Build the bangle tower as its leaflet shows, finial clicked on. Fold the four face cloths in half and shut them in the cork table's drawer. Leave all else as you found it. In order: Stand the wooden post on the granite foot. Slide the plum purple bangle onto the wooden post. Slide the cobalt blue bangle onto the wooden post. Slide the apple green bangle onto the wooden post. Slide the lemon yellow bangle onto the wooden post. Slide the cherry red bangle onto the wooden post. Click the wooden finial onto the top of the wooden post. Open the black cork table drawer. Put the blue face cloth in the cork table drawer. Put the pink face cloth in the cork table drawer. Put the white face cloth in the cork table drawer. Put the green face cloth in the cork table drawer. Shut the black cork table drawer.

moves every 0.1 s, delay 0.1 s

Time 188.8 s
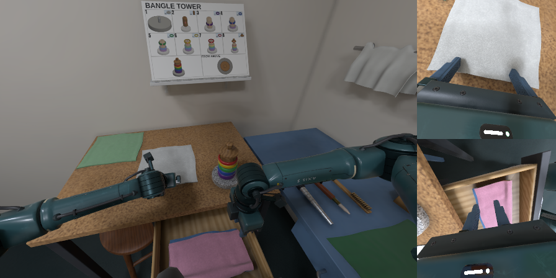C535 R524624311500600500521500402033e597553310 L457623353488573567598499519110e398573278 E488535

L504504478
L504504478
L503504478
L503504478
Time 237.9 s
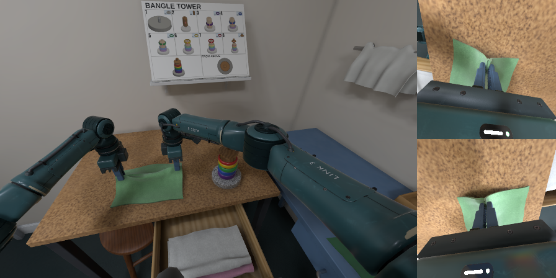C535 R469611363499600500523500403004e531550319 L420610351500600500478500598007e400571280 E488535

R500469500 L500469500
R500469500 L500469501e494478504
R501470500 L502470500e492473504
R506473496 L506473496e492476502
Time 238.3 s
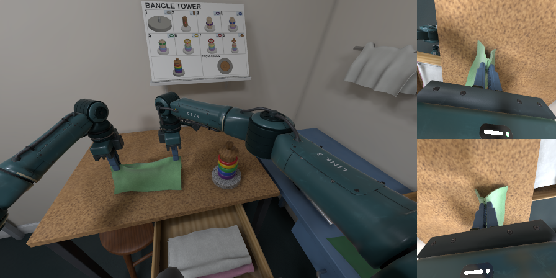C535 R469597363499600500523500403004e531543320 L420597351500600500478500598007e397563282 E488535

R513477490 L513477491e493482500
R520484486 L519485487e492485498
R524492483 L523492484e492487497
R525497482499501499500 L525497483e493488497
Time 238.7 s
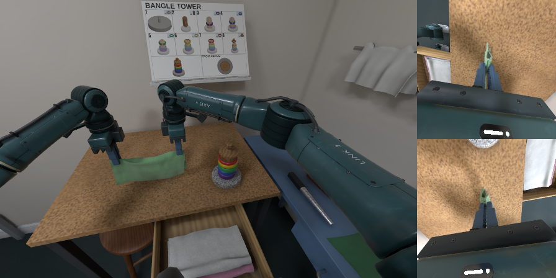C535 R477590358499600500523501403004e544540322 L427590346500600500478500598007e394556281 E488535

R526500482 L525500483e493488496
R526501482 L525501483e496491498
R526502482 L525501483e499495500
R525501481 L525501483
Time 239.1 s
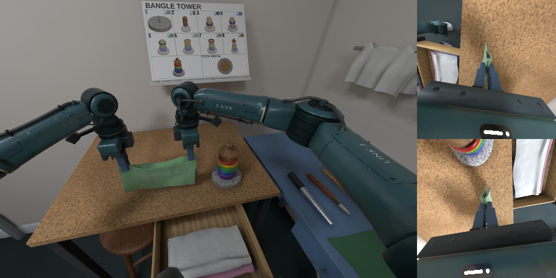C535 R488590350499600500522500403004e558541323 L438590338500600500478500598007e392552280 E488535

R525501481500501499500 L525501482
R525501482 L525501482
R525502482 L525501483500501500500e504497504
R526501482 L525501483e503491504
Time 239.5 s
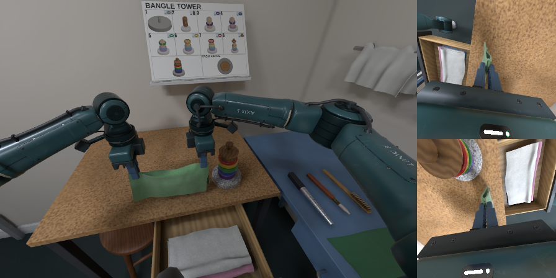C535 R498591342500600500522500402004e571541322 L449591331500600500479500598007e394552281 E488535

R526501482 L526501483
R525502482 L526502483
R525504482499501500500 L525504482499500499500
R525505482 L524505483
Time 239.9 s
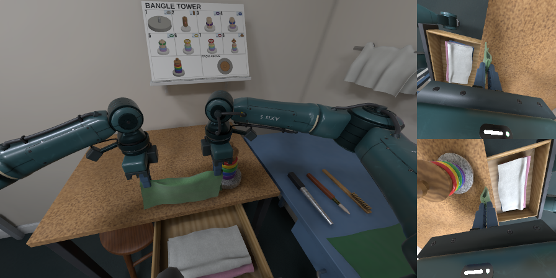C535 R509592334500600500521500402004e583542318 L459592323500600500479500598007e397552284 E488535

R525507482 L524507483
R523511483500500499500 L523511484
R521516486 L520516486
R514522491 L514523491
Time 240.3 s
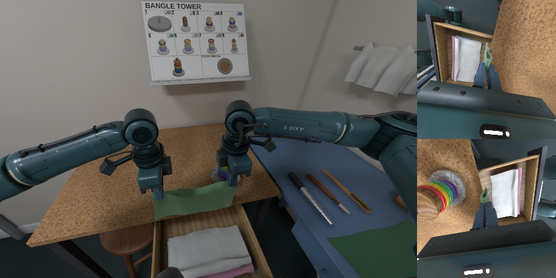C535 R519596327500600500521500402004e593545313 L469596317500600500479500598007e401555286 E488535

R507528496499501500500 L507528496
R502531498 L502531499
R500530500 L500530500
R500526501 L500527500
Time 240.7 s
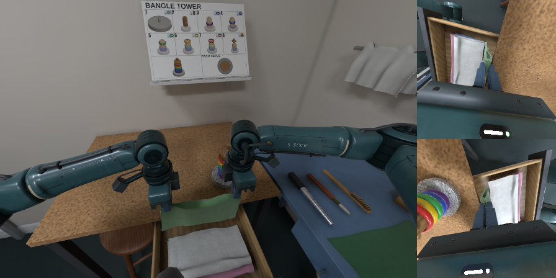C535 R521609326500600499520499402004e594550312 L471609315500600499479501598007e402562285 E488535

R500522501 L500522501
R500516500 L500516501e502512497
R500511500 L500511500
hold
